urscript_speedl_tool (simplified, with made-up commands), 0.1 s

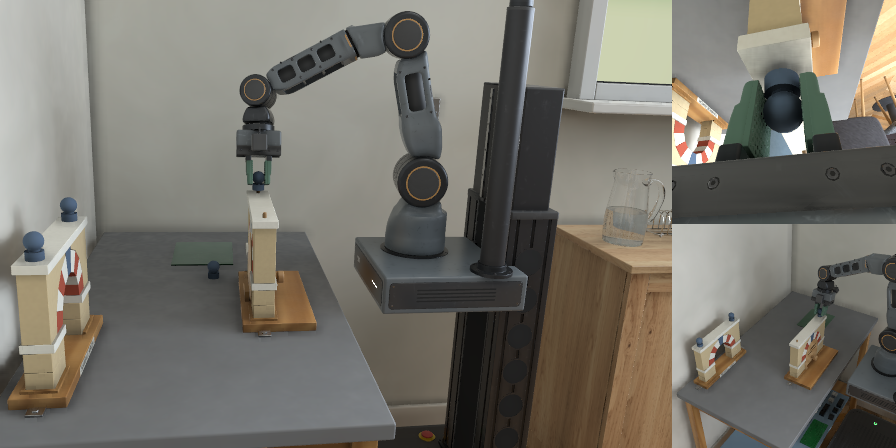R -157 267 1375, 5 97 -26, 99 0 17, 26. Base. Camera 510, 1 25 97, 100 -5 0

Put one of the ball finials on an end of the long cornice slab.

speedl(in_tool([0.004, 0.001, 0.016, 0.00, 0.00, 0.00]), a=5)
rq_move(255)
set_base([0.000, 0.000, 0.00])
